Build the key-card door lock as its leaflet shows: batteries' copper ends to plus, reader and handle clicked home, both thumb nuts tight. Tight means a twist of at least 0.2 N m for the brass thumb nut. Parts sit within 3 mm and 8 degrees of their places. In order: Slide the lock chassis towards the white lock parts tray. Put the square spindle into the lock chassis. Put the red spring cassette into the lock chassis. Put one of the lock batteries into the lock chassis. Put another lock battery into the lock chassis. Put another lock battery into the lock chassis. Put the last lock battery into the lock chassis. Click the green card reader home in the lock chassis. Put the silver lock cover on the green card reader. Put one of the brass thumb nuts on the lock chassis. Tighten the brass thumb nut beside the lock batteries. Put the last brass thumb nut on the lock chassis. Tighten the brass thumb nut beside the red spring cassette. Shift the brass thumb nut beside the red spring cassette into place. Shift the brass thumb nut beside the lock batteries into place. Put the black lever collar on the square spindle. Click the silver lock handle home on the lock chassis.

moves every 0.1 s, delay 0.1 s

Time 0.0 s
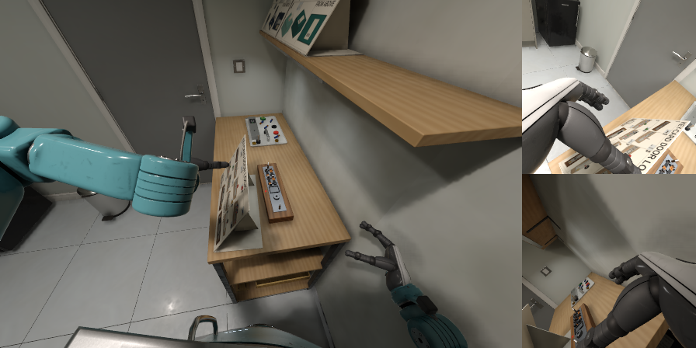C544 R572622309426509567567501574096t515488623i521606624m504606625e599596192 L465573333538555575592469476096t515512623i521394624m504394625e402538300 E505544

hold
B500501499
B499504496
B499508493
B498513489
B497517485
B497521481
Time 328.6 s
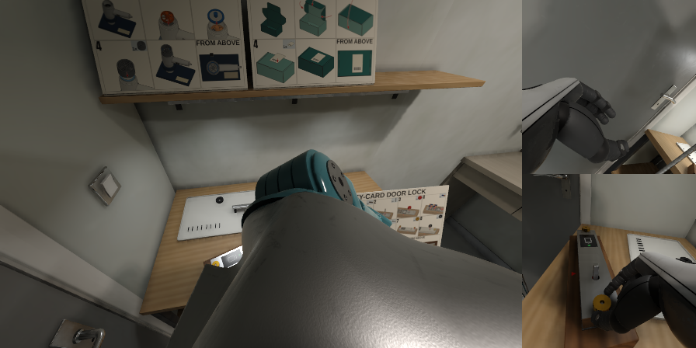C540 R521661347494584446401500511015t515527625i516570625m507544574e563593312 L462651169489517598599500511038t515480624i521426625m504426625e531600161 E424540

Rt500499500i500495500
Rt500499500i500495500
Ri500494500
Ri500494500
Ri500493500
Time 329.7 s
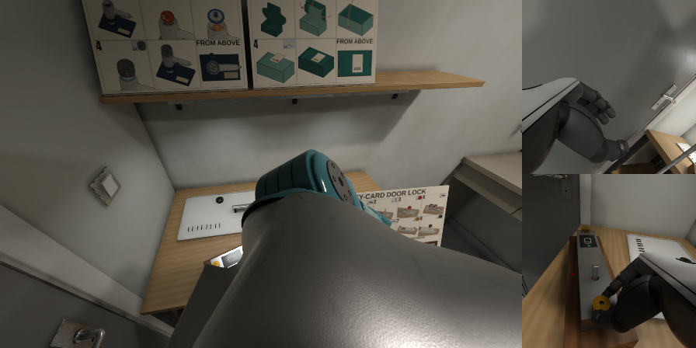C540 R521661347494584446401500511009t515528624i517561626m507544573e563593312 L463651169489517598599500511038t515480624i521426625m504426625e531600161 E424540

R502501499500507499500m500500497
R504502500500519499500m500500497
R505502500500528499500m500500497
R505502499500531500500m500500497
R505502499500532500500
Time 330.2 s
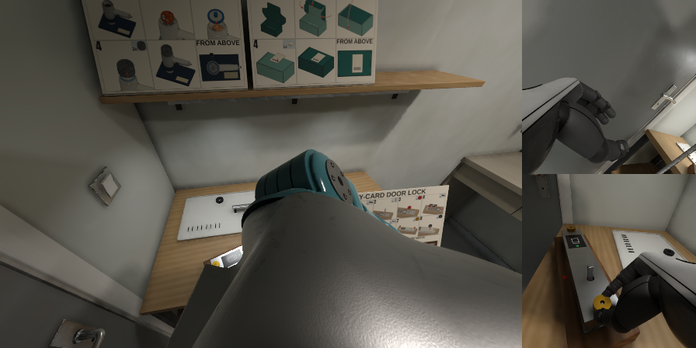C540 R521661347480584449407501538008t512529624i516561626m507544568e567594300 L462651169489517598599500511038t515480624i521426625m504426625e531600162 E424540

R505502499500533500500t509536484m500500497
R505503498500533500500
R505504498500533500500m500500497e497501454
R504504498501526500500t514534485m500501498e499498465
R502504498500514501500e499498481
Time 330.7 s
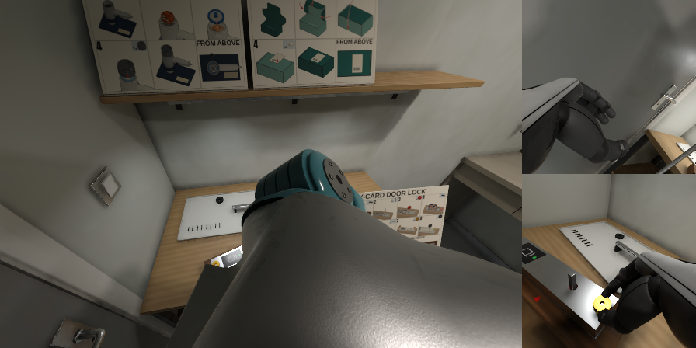C540 R523661347456584469444501583005t511533623i516560625m507544564e568593279 L462651169489517598599501511038t515480624i521426625m504426625e531600161 E424540

R498502496500505502500
hold
R496502496
Rt508524491i505472487
Rt503509498i502490497
R496501496t500499500i500501500e504497501
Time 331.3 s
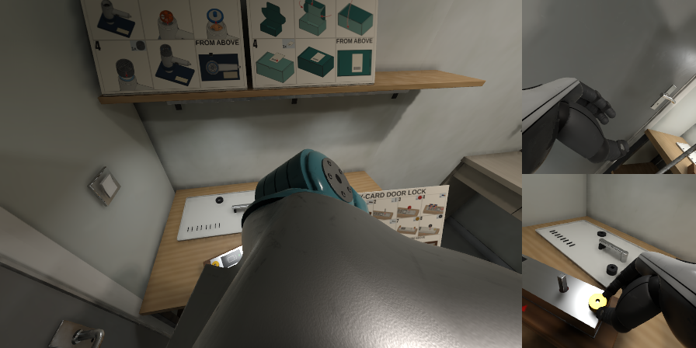C540 R523661347454584472448500585005t512533623i516560626m507545563e567593277 L462651169489517598599501511038t515480624i521426625m504426625e531600161 E424540

R496502496t500499500e506495503
Rt501498500i499501499e504496503
Rt502497500i500501499
R497503498t503493501i500505500m500500502
Rt505490502i500507500m500501504
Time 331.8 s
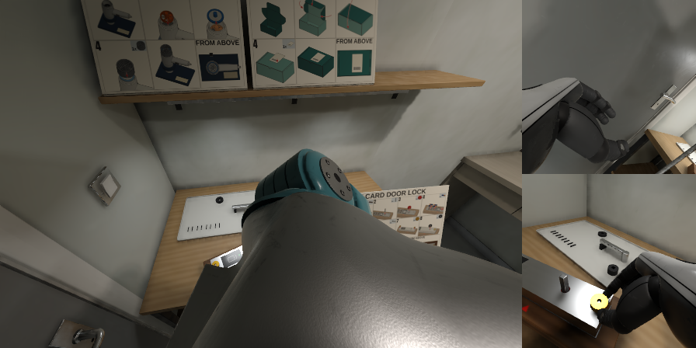C540 R523661347454584471448500585007t510532622i515564625m507545563e569591278 L462651169489517598599501511038t515480624i521426625m504426625e531600161 E424540

Rt506488503m500499507
Rt507487503i499503500m499500506
R497503497499498500500t507488503i500499500m499499505
R498502499500494500500t502496501i500499500m499499505
R498502501500481500500t500509499i501494499m500499503
